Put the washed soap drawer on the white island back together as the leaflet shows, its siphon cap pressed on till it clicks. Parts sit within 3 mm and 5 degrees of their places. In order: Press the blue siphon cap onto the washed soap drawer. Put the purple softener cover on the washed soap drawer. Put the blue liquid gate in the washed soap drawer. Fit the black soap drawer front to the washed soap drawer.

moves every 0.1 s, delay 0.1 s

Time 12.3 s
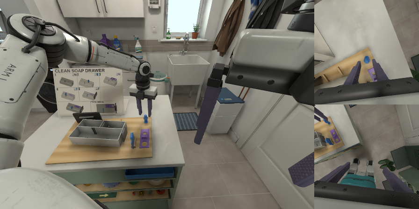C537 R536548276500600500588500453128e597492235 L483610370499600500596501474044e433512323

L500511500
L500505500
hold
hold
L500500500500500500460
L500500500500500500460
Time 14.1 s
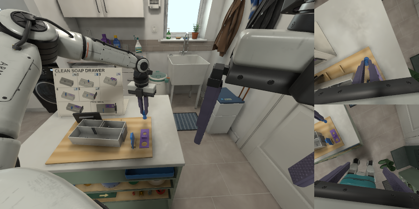C537 R536548276500600500588500453128e597492235 L481604370500600501597500475014e430510322

L458479485499495500500
L453488483499495501500
L450495482499494501500
L450499482500494501500
L451502482500494501500
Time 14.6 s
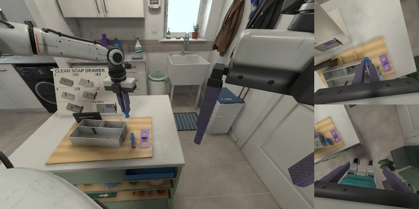C537 R536548276500600500588500453128e597492235 L457595361501600500599500485014e408507311

L453504483499494501500
L459507485499495501500
L467510488499496501500e474522482
L479513492
L490513496
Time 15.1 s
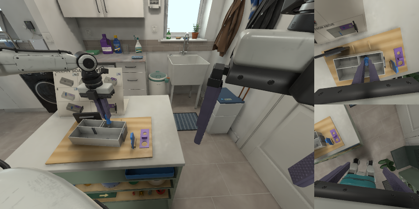C537 R536548276500600500588500453128e597492235 L436599353501600500600499493014e387518298

L496509499
L498504500
hold
L500501500
hold
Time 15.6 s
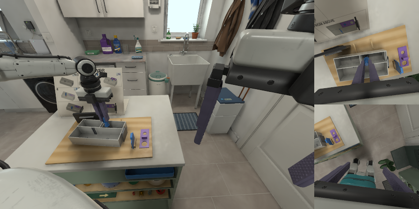C537 R536548276500600500588500453128e597492235 L434602352500600500600500493014e385521297

hold
hold
L502502501
L504504502
L503506502
L502508501
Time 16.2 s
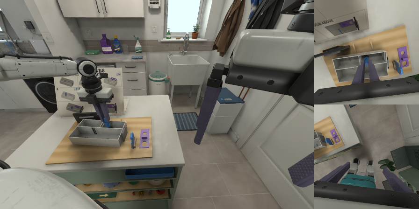C537 R536548276500600500588500453128e597492235 L435603352500600500600500493014e386520298

L500508500
L500508500
L500511500
L500513500
L500511500
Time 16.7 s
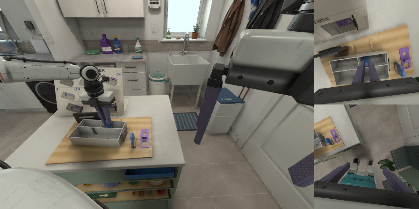C537 R536548276500600500588500453128e597492235 L436608353500600500600500493014e386521299

L500508500
L500506500
L500506500
L500507500
L500508500
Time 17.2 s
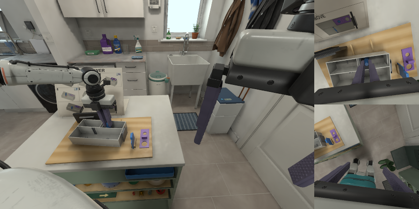C537 R536548276500600500588500453128e597492235 L435612353500600500600500493014e387522301

hold
hold
L500506500500500500511
L500504500
L500502500
L500501500
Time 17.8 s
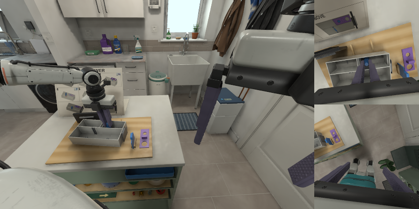C537 R536548276500600500588500453128e597492235 L436612352500600500600500493025e387522300

L500498500
hold
hold
hold
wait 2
L500495500
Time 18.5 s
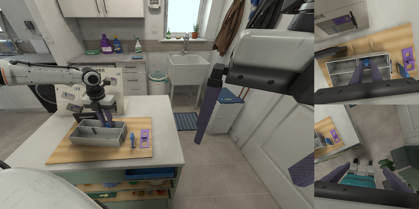C537 R536548276500600500588500453128e597492235 L436612352500600500600500493025e387522300

L501489500
L505482499500504500500
L511477497500510500519
L522481494500519500500
L530488492500527500500
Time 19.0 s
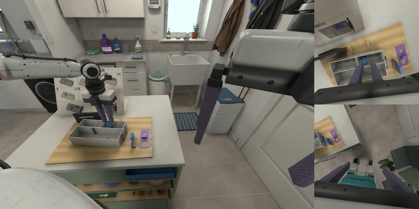C537 R536548276500600500588500453128e597492235 L439604352500600500599500483025e387519299

L535494491500531500500
L537496491500532500500
L537498491500532500500
L537500491499532499500
L537501491499532499500
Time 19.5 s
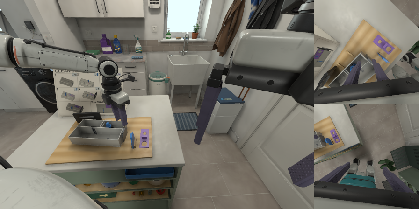C537 R536548276500600500588500453128e597492235 L458601347499600500572501431044e398510306

L537502491500532499500
L536505491500531499500
L534508491500529499500
L529512493500525499500
L522515495500520499500
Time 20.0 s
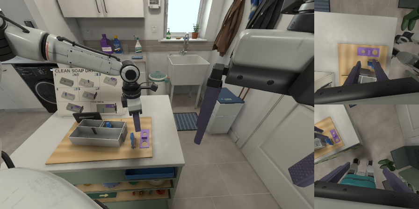C537 R536548276500600500588500453128e597492235 L478604342500600500522500402044e413507314

L513516497500512499500
L506516498500505500500
L502511500
L500505501
L500502500
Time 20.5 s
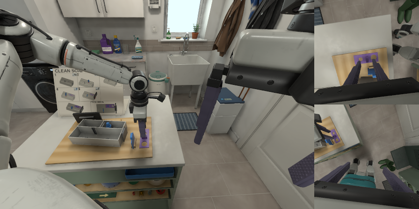C537 R535548276500600500588500453128e597492235 L483611341499600500506500400044e421509319

L500501500
hold
hold
L500503499
L501507499
L502512498
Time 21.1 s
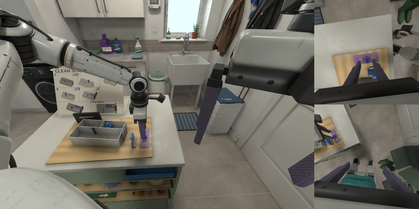C537 R536548276500600500588500453128e597492235 L483612341500600500507500400044e421509319

L502515498
L501516499500501499500
L500515500
L500512500
L501507500
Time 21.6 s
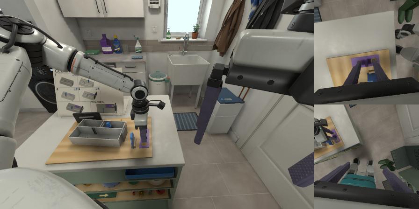C537 R536548276500600500588500453128e597492235 L484620340500600500506500400044e423512321

L501503500
hold
hold
L500500500500500500460
L500500500500500500460
L500500500500500500460
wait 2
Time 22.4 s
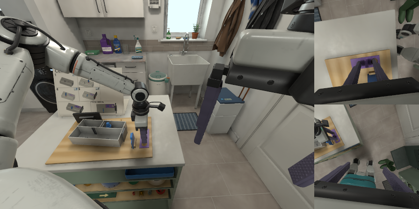C537 R536548276500600500588500453128e597492235 L484622340500600500506500400044e424513322

L500500500500500500475
hold
hold
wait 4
L500495500
L500488500
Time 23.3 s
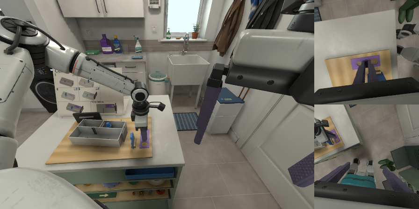C537 R536548276500600500588500453128e597492235 L484622340500600500506500400011e424513322

L499477500500499500500
L497468501501496500500
L489462503501489500500
L481462505501481500500
L474470507501474499500
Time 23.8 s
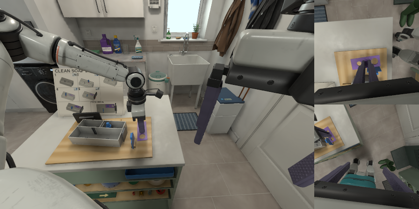C537 R535548276500600500588500453128e597492235 L480606341501600502518501402011e418507317

L470480509501470498500
L469489509501468498500
L469495509502468498500
L469498509502468498500
L468500509501469498500e472516485
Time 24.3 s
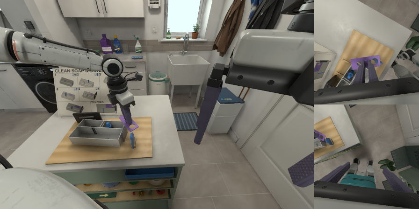C537 R536548276500600500588500453128e597492235 L464598346504600506569502427011e401507307

L468501510501469497500
L469503510501469497500
L472504508501471497500
L475505507501474497500
L481508506501480498500
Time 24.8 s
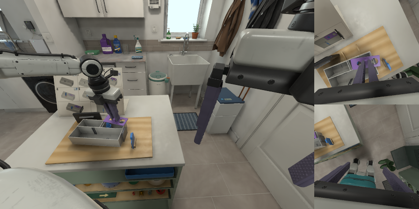C537 R536548276500600500588500453128e597492235 L448599350506599510597497476011e387518298

L486511504500486499500
L492511502500493500500
L498508501
L500504500
hold
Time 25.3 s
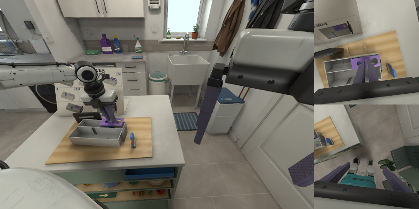C537 R536548276500600500588500453128e597492235 L443604352506599512600495494011e382526296

L501500500
L500501500
hold
L500500500
hold
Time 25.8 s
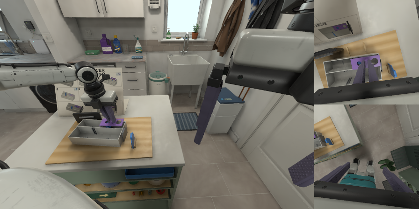C537 R536548276500600500588500453128e597492235 L443604352506599512600495494011e382526296

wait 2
L500502500
L500503501
L500505501
L500505500
L500505500
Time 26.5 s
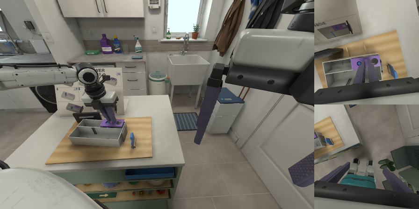C537 R536548276500600500588500453128e597492235 L443606352506599512600495494011e383526296

L500505499
L499503499
L498502499499500501500
L498503500497500502500
L500505500495500503500
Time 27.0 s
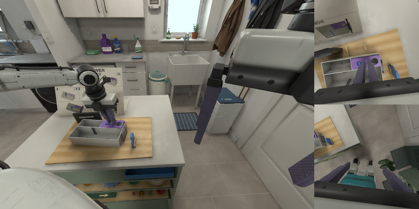C537 R536548276500600500588500453128e597492235 L443607352505599511600496494011e383526297

L501505501494500503500
L501505501495500502500
L501504501496500502500
L501503501497500501500
L501502500
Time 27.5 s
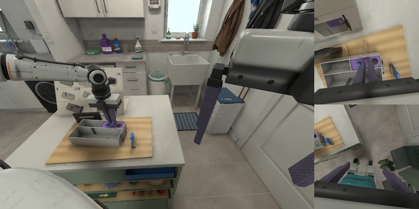C537 R536548276500600500588500453128e597492235 L443610352500600501600500494011e390518303

L500502500500500500500
hold
hold
L500501500500500500510
L500501500500500500507
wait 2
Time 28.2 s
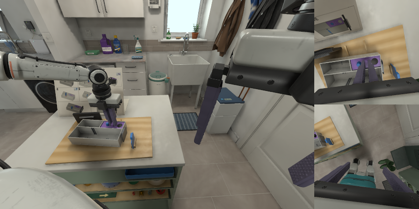C537 R536548276500600500588500453128e597492235 L443610352500600501600500494011e391518303

L500500500
hold
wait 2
L500495500
L500488499
L502477498
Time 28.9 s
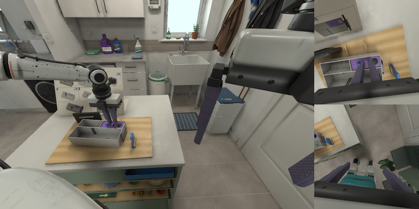C537 R536548276500600500588500453128e597492235 L443609352500600501600500494018e391518303

L506469495500499500526
L518468487500497499500
L531473477499495498500
L539485470499494498500
L541496468500494497500
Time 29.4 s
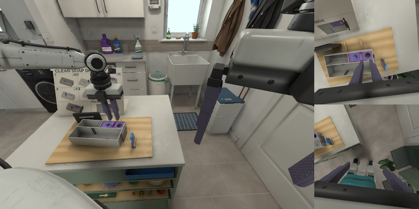C537 R536548276500600500588500453128e597492235 L451595347501600501600499498035e392512301

L537504471500494497500
L531508476499495497500
L520513485
L510515493499499498500
L504511498
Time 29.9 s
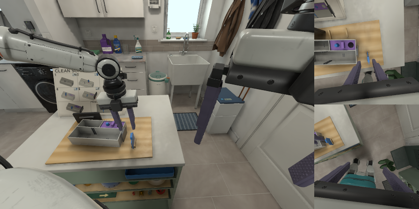C537 R535548276500600500588500453128e597492235 L468597333505600501600495507044e400504304

L501505500
L500502500
hold
hold
hold
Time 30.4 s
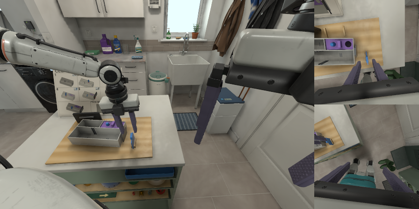C537 R536548276500600500588500453128e597492235 L469600332506600500600494507044e401505305

L501503500
L502507500
L502511501
L503514501
L502516500
L501515500
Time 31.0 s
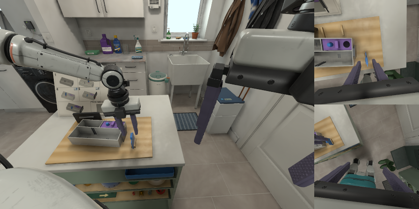C537 R536548276500600500588500453128e597492235 L470605333506600500600494507044e403506307

L500512500
L499508500
hold
hold
L500500500500500500460
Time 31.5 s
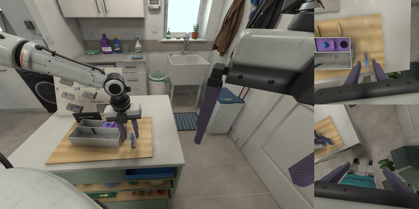C537 R536548276500600500588500453128e597492235 L470610333506600500600494507044e404507309

L500500500500500500460
L500500500500500500460
L500500500500500500467
hold
hold
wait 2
